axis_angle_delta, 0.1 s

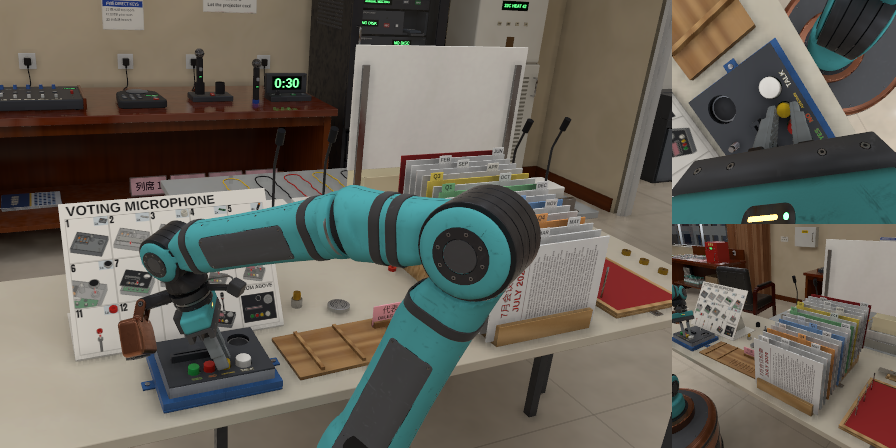R 256 161 61, -2 -37 -93, -100 3 0, 18. Base. Camera -781 103 737, 92 -12 -37, -10 -99 7

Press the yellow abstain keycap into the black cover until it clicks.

position: 0.0 0.0 0.0; gripper: 2.8
base: 0.0 0.0 0.0
